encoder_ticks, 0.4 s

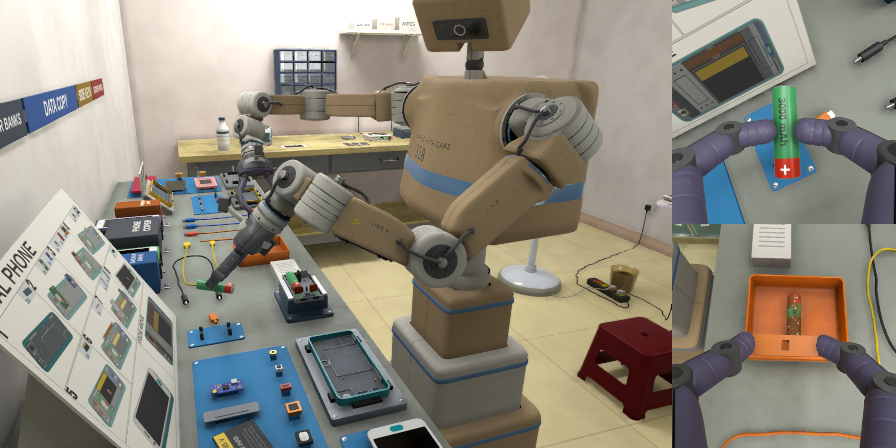R joints 88 51 -83 79 -72 33 124, 446 -251 110, 0 67 -74, 100 -1 0, 40, tips 0 -28 145, 0 29 146. L joints 45 -1 -15 83 -51 -80 132, 597 120 88, 65 -14 -75, -38 -91 -16, 11, tips 0 15 130, 0 -13 131. Torso joints 478. Base. Camera 630 909 460, -30 -90 -32, -95 31 0
3046,2629,1108,2946,1234,2424,3463,40,0,-28,145,0,29,146,2561,2038,1879,2992,1470,1135,3553,11,0,15,130,0,-13,131,478,0,0,2048

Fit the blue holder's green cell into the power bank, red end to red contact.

3045,2629,1108,2945,1235,2424,3463,25,0,11,126,0,-28,107,2551,2010,2028,2985,1251,1232,3471,0,0,4,124,0,4,121,479,0,0,2048
